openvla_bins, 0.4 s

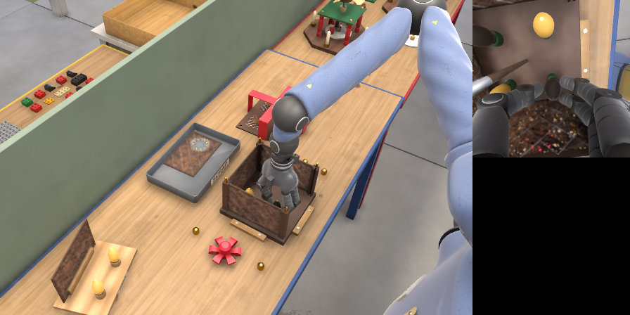R 119 141 1369, -2 70 71, 73 50 -47, 26, tips 0 -25 176, 15 23 178, -15 24 178. Base. Camera 1161, 2 -70 -72

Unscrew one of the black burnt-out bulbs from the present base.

128 128 128 128 128 128 30 128 129 128 128 127 127 128 125 128 128 128 128
